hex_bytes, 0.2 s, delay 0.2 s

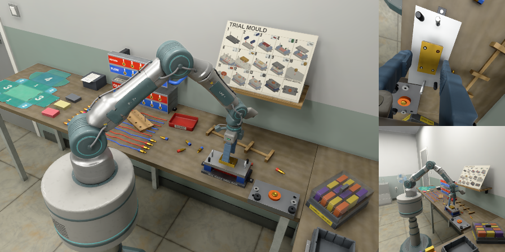R 216 947 1072, 2 100 5, 45 -5 89, 62. Camera 1059, 1 60 80, 100 -2 0

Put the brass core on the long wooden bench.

7FA7F98368008008004E9
